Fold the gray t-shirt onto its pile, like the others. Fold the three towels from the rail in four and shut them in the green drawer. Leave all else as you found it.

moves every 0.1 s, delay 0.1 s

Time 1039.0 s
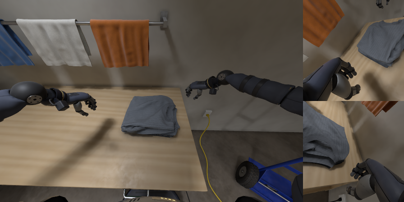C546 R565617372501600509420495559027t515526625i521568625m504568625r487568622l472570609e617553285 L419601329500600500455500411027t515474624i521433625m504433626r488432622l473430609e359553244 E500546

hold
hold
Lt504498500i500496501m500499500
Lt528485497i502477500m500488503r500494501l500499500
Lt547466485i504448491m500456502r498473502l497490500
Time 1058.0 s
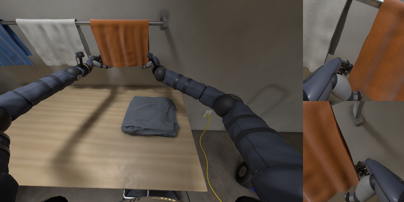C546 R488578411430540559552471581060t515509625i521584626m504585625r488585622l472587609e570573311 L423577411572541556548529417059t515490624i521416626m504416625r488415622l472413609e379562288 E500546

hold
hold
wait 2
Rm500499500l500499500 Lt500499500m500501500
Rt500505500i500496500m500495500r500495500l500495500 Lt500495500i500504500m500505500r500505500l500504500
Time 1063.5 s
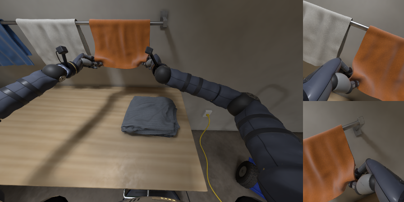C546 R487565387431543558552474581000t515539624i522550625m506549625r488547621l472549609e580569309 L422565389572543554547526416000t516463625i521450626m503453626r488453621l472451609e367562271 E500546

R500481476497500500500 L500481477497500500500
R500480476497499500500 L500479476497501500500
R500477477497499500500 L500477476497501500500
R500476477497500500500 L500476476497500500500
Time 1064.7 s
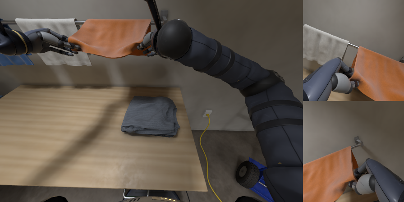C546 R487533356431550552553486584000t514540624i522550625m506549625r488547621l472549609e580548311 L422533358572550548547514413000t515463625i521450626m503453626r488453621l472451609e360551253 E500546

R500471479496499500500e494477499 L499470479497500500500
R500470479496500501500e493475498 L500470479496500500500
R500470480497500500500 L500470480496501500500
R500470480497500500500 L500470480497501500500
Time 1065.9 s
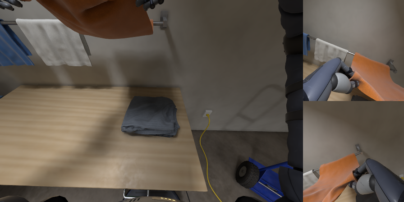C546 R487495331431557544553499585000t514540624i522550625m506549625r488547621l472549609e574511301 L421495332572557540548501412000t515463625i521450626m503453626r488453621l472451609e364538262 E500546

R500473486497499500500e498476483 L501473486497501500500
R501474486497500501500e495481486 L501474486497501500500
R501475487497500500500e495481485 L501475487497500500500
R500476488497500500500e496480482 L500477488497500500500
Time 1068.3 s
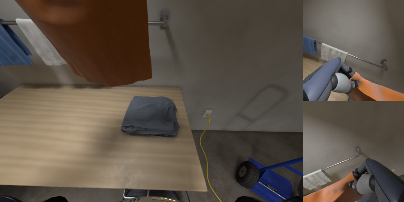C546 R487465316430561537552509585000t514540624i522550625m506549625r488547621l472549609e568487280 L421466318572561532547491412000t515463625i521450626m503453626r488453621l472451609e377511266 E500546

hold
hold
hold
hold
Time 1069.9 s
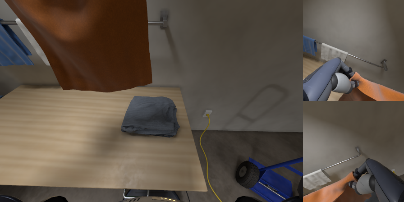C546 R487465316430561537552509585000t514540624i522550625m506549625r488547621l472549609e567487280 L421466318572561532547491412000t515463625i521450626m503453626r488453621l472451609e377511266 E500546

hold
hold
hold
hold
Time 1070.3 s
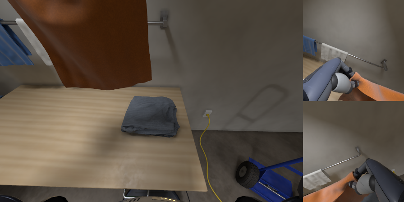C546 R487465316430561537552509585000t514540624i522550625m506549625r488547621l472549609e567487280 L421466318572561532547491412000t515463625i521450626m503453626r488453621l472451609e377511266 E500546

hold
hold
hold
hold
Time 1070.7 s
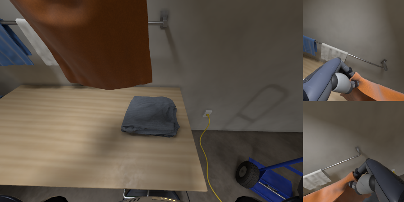C546 R487465316430561537552509585000t514540624i522550625m506549625r488547621l472549609e567487280 L421466318572561532547491412000t515463625i521450626m503453626r488453621l472451609e377511266 E500546

hold
hold
hold
hold
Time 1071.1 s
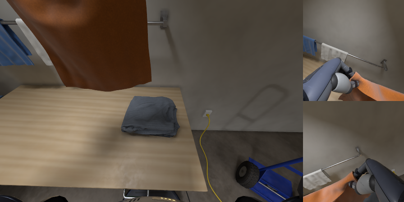C546 R487465316430561537552509585000t514540624i522550625m506549625r488547621l472549609e567487280 L421466318572561532547491412000t515463625i521450626m503453626r488453621l472451609e377511266 E500546

hold
hold
hold
hold
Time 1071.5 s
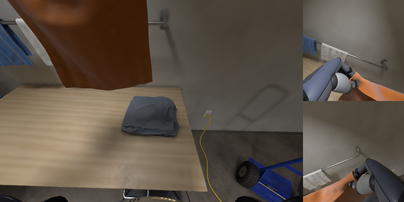C546 R487465316430561537552509585000t514540624i522550625m506549625r488547621l472549609e567487280 L421466318572561532547491412000t515463625i521450626m503453626r488453621l472451609e377511266 E500546

hold
hold
hold
hold
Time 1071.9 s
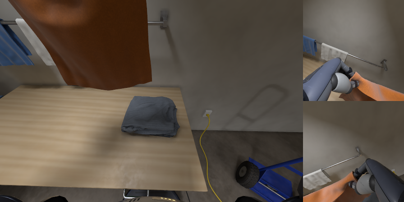C546 R487465316430561537552509585000t514540624i522550625m506549625r488547621l472549609e567487280 L421466318572561532547491412000t515463625i521450626m503453626r488453621l472451609e377511266 E500546

hold
hold
hold
hold
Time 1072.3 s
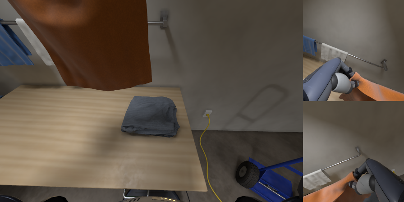C546 R487465316430561537552509585000t514540624i522550625m506549625r488547621l472549609e567487280 L421466318572561532547491412000t515463625i521450626m503453626r488453621l472451609e377511266 E500546

hold
B500500503
B500500508
B500500516
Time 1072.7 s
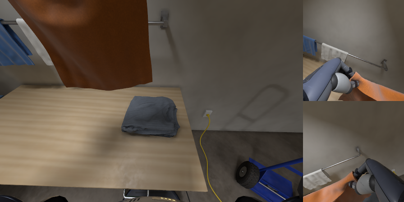C546 R487465316430561537552509585000t514540624i522550625m506549625r488547621l472549609e568487279 L421466318572561532547491412000t515463625i521450626m503453626r488453621l472451609e377511266 E500546

B500500524
L498500499 B500500531
B500500537
R499500500 B500500543
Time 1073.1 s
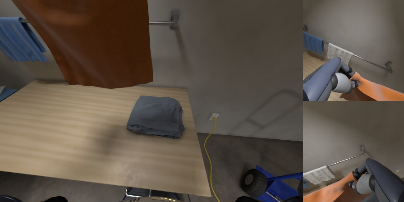C546 R487465316430561537552509585000t514540624i522550626m506549625r488547621l472549609e568487279 L421466318572561532547491412000t515463625i521450626m503453626r488453621l472451609e378511267 E500546

L500500499t504466483 B500500549
B500500554
R499499499 B500500559
L499499499500499500500 B500500565
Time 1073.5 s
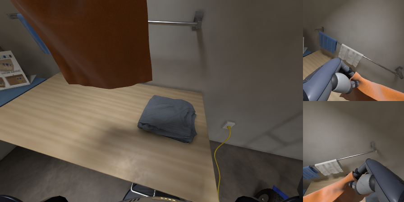C546 R486465317430561537552509585000t514540624i522550626m506549625r488547621l472549609e569487278 L421466318572561532547491412000t515462625i522450626m503453626r488453621l472451609e378511268 E500546

B500500569
B500500573
R500500499 L500500499 B500500576
B500500579
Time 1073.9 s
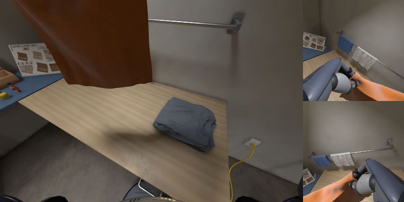C546 R486465317430561537552509585000t514540624i522550626m506549625r488547621l472549609e569487278 L420466318572561533548491413000t515462625i522450626m503453626r488453621l472451609e379511269 E500546

B500500580
B500500582
B500500584
B500500585
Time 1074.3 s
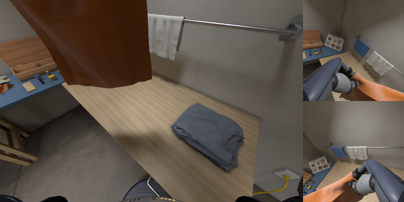C546 R486465316430561537552509585000t514540624i522550626m506549625r488547621l472549609e569487277 L420466318572561533548491413000t515462625i522449626m503452626r488453621l472451609e379511269 E500546

B500500584
B500500583
B500500582
B500500580
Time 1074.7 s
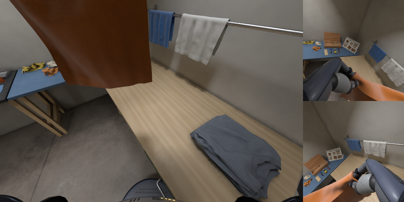C546 R486465316430561537552509585000t514540624i522550626m506549625r488547621l472549609e569487277 L420466318572561533548491413000t515462625i522449626m503452626r488453621l472451609e379511269 E500546

B500500578
B500500575
B500500571
B500500566
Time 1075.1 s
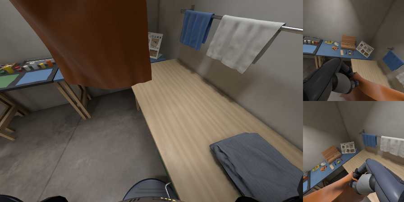C546 R486465316430561537552509585000t514541624i522550626m506549625r488547621l472549609e569487278 L420466318572561533548491413000t514462625i522449626m503452626r488453621l472451609e379511269 E500546

B500500562
B500500557
B500500551
L501500500 B500500545
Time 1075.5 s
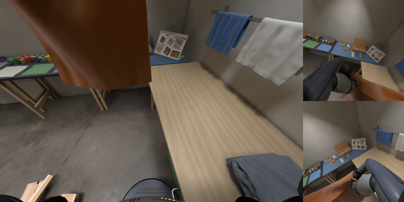C546 R486465316430561537552509585000t514541624i522550626m506549625r488547621l472549609e568487278 L420466318572561533548491413000t514462625i522449626m503452626r488453621l472451609e378511268 E500546

B500500540
B500500533
R502500500 B500500526
L502500500 B500500520
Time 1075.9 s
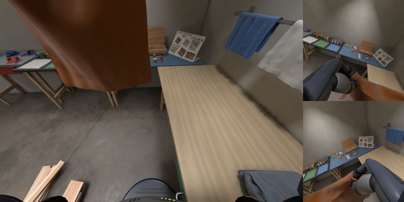C546 R486465316430561537552509585000t514541624i522550626m506549625r488547621l472549609e568487279 L420466318572561533548491413000t514461625i522449626m503452626r488453621l472451609e378511267 E500546

B500500513
L502499501 B500500506
B503500501
B508500499
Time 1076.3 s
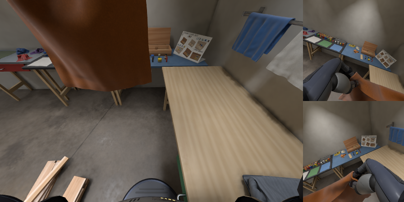C546 R487465316430561537552509585000t514541624i522550626m506549625r488547621l472549609e568487280 L421466318572561533548491413000t514461625i522449626m503452626r488453621l472451609e378511266 E500546

B516500499
L500501503500501500500 B523500499
B530500500
L500501504500500500500 B536500500
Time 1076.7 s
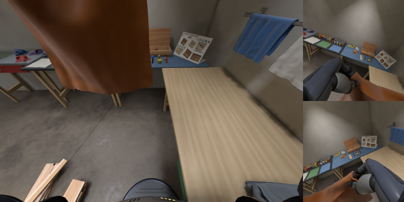C546 R487465316430561537552509585000t514541624i522550626m506549625r488547621l472549609e567487279 L421466318572561533547491412000t514461625i522449626m503452626r488453621l472451609e377511265 E500546

B542500500
R501500501 L500500501 B548500499
B554500499
B558500500
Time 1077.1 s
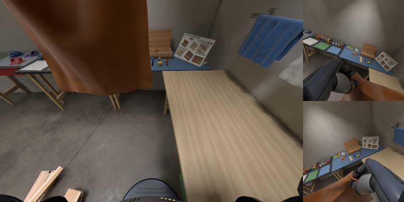C546 R487465316430561537552509585000t514541624i522550626m506549625r488547621l472549609e567487278 L421466318572561533547492412000t514461625i522449626m503452626r488453621l472451609e377511263 E500546

B562500500
B565500500
B568500500
B570500500
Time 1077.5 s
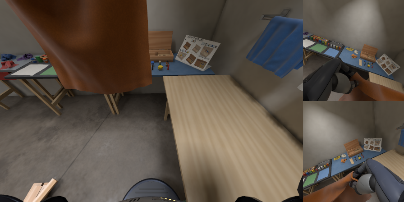C546 R487465316430561537552509585000t514541624i522550626m506549625r488547621l472549609e567487276 L421466318572561533547492412000t514461625i522449626m503452626r488453621l472451609e377511262 E500546

B571500499
B572500499
B572500499
B571500500
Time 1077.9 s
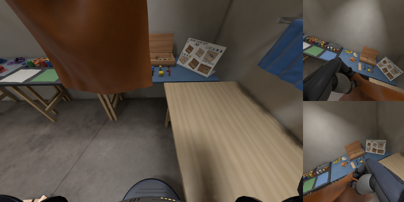C546 R487465316430561537552509585000t514541624i522550626m506549625r488547621l472549609e567487276 L421466318572561533547492412000t514461625i522449626m503452626r488453621l472451609e377511262 E500546

B569500500
B567500500
B564500499
B561500499
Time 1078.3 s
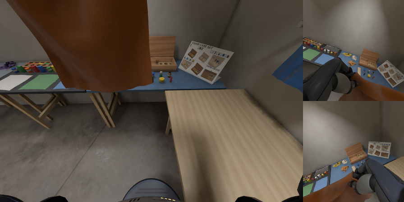C546 R487465317430561537552509585000t514541624i522550626m506549625r488547621l472549609e567487276 L421466318572561533547491412000t514461625i522449626m503452626r488453621l472451609e377511262 E500546

B556500500
B551500500
B546500500
B540500500
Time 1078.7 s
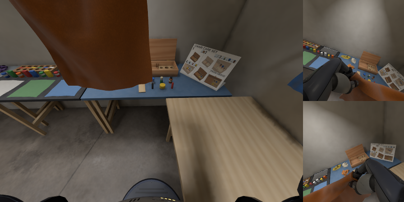C546 R487466317430561537552509585000t514541624i522550626m506549625r488547621l472549609e567487277 L421466318572561533547491412000t514461625i522449626m503452626r488453621l472451609e377511263 E500546

B533500500
B527500500
B520500500
B513500500
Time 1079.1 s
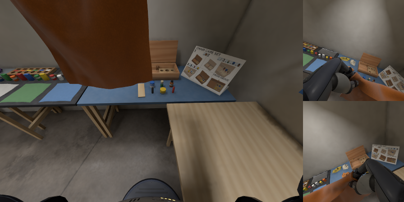C546 R487466317430561537552509585000t514541624i522550626m506549625r488547621l472549609e567487278 L421466318572561533547491412000t514461625i522449626m503452626r488453621l472451609e377511264 E500546

B506500500
B501500497
B500500492
B500500484
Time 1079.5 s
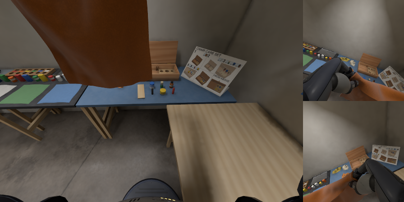C546 R487465317430561537552509585000t514541624i522550626m506549625r488547621l472549609e567487280 L421466318572561533547491412000t514461625i522449626m503452626r488453621l472451609e377511265 E500546

B500500477
B500500471
L502500501 B500500465
B500500458
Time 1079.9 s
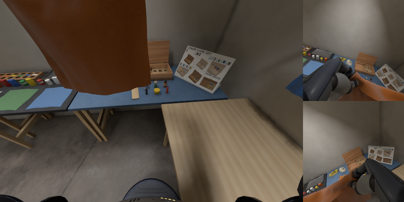C546 R487466317430561537552509585000t514541624i522550626m506549625r488547621l472549609e567487280 L421466318572561533547491412000t514461625i522449626m503452626r488453621l472451609e377511264 E500546

B500500452
R502500499 B500500446
L502500501 B500500441
B500500437
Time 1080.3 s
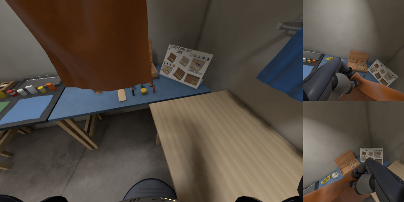C546 R487466316430561537552509585000t514541624i522550626m506549625r488547621l472549609e566487282 L421466318572561533547491412000t514461625i522449626m503452626r488453621l472451609e376511263 E500546

B500500433
R501499500 B500500428
B500500425
B500500422
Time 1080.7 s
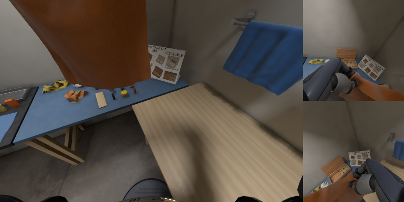C546 R487465317430561537552509585000t514541624i522550626m506549625r488547621l472549609e566487282 L421466318572561533547491412000t514461625i522449626m503453626r488453621l472451609e376511262 E500546

B500500420
R501500499 B500500418
B500500417
B500500415
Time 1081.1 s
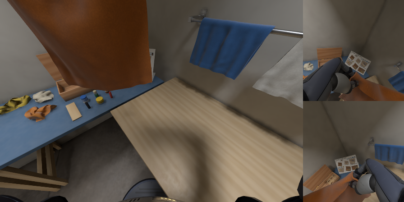C546 R487466316430561537552509585000t514541624i522550626m506549625r488547621l472549609e566487282 L421466318572561533547491412000t515461625i522449626m503453626r488453621l472451609e376511262 E500546

B500500415
B500500416
B500500418
B500500419
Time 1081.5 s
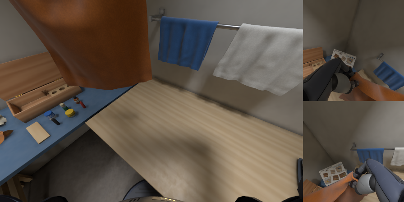C546 R487466316430561537552509585000t514541624i522550626m506549625r488547621l472549609e566487282 L421466318572561533547491412000t515461625i522449626m503453626r488453621l472451609e376511262 E500546

B500500421
B500500424
B500500428
B500500432
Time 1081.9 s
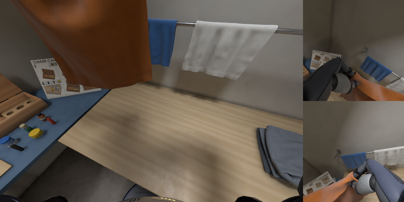C546 R487465316430561537552509585000t514541624i522550626m506548625r488547621l472549609e566487282 L421466318572561533547491412000t515461625i522449626m503453626r488453621l472451609e376511263 E500546

B500500436
B500500440
B500500445
B500500451
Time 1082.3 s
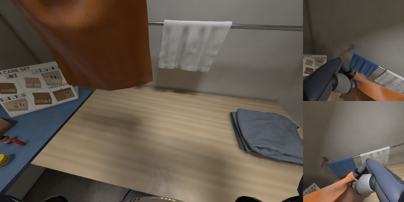C546 R487465316430561537552509585000t514541624i522550626m506548625r488547621l472549609e566487281 L421466318572561533547491412000t515461625i522449626m503453626r488453621l472451609e376511263 E500546

B500500458
B500500464
R498500499 B500500470
L499500499 B500500476
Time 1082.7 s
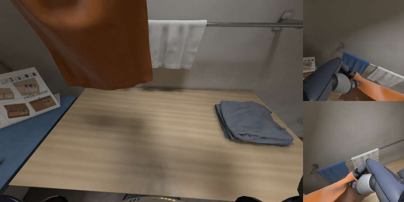C546 R487465316430561537552509585000t514541624i522550625m506548625r488547621l472549609e567487281 L421466318572561533547491412000t515461625i522449626m503453626r488453621l472451609e377511265 E500546

B500500483
L498500499 B500500490
hold
R499499500 L499499499
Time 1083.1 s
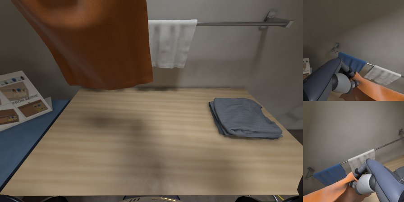C546 R487466316430561537552509585000t514541624i522550625m506548625r488547621l472549609e567487280 L421466318572561533547492412000t515461625i522449626m503453626r488453621l472451609e377511266 E500546

hold
hold
hold
hold
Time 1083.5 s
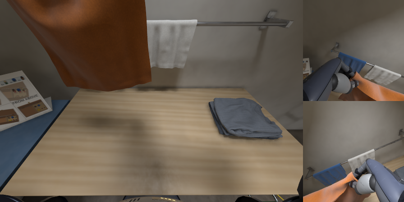C546 R487465317430561537552509585000t514541624i522550625m506548625r488547621l472549609e567487280 L421466318572561533547492412000t515461625i522449626m503453626r488453621l472451609e377511266 E500546

hold
hold
hold
hold
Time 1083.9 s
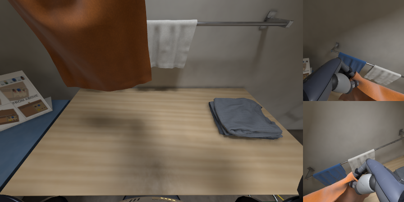C546 R487465317430561537552509585000t514541624i522550625m506548625r488547621l472549609e567487280 L421466318572561533547492412000t515461625i522449626m503453626r488453621l472451609e377511266 E500546

hold
hold
hold
R505503498499500500500 L505503498499500500500e498500496
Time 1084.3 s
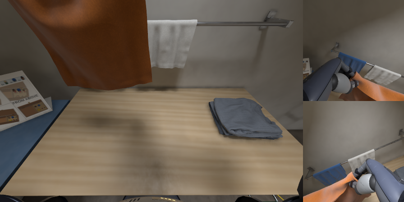C546 R487465317430561537552509585000t514541624i522550625m506548625r488547621l472549609e567487280 L421466318572561533547492412000t515461625i522449626m503453626r488453621l472451609e377511266 E500546

R510507496e513501497 L509507496e496500493
R513509495498500500500e518500493 L512508494498500500500e496501494
R513509495498500500500e516501495 L513508494498500500500
R513509495498500500500m499492496 L513509494498500500500
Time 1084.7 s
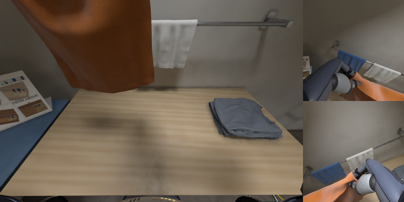C546 R490469315430562535552511585000t514541624i522550625m506548625r488547621l472549609e572487279 L425469316572562531547489412000t515461625i522449626m503453626r488453621l472451609e376511264 E500546

R513510496497500500500 L511510495498500500500
R512510496497500500500 L511510496497500500500
R512511496498500500500 L512511495497500500500
R513511495498499500500e517504496 L513511494498500500500
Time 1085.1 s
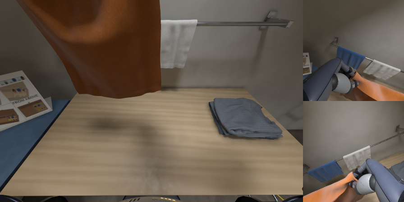C546 R496473313430563533552514584000t514541624i522550626m504548625r488547621l472549609e578490279 L430473314572563529548486413000t515462625i522449626m503453626r488453621l472451609e376512264 E500546

R514511495497499499500e519502491 L513511494498500500500
R514512494497500499500e517504493 L513512494497500500500
R514513494497500500500e515507498 L513513494497500500500
R513513495497500500500e515508500 L513513495497500501500
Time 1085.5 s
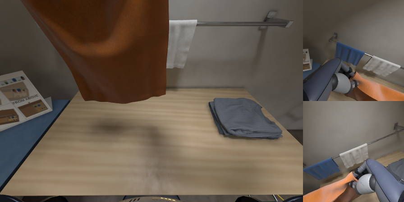C546 R502478311430564530552517584000t514541624i522550626m504548625r488547621l472549609e586491277 L435479312572564528548483414000t515462625i522449626m503453626r488453621l472451609e375514264 E500546

R513514496497500500500e514508500 L513513495497500501500
R513515496497500500500 L513514495497500500500
R513515495497500500500 L513515495497500500500
R513515495497499500500 L512515495497500500500
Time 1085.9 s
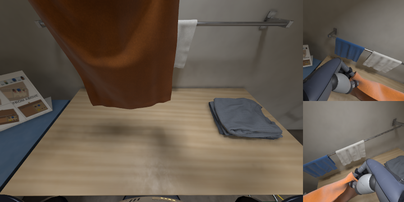C546 R507485309429565528551521583000t514541624i522550626m504548625r488547621l472549609e592495277 L441485309571565525548480415000t515462625i522449626m503453626r488453621l472451609e374514264 E500546

R513516496497499499500 L512516495497500500500
R513516496497500499500 L512516495497500500500
R512517496496500500500 L511517495496500500500
R512518496496500500500 L511517495496500500500
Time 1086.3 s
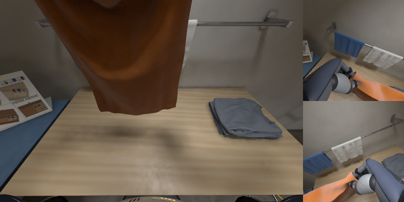C546 R513492306429567524551524583000t514541624i522550626m504548625r488547621l472549609e598500276 L447492307571567522549476416000t515462625i522449626m503453626r488453621l472451609e374516265 E500546

R512518496497500500500 L511518496497500500500
R511518496497500500500 L511518496497500500500
R510519497496499500500 L510518496496500500500
R510519497496499500500 L510519497496499500500
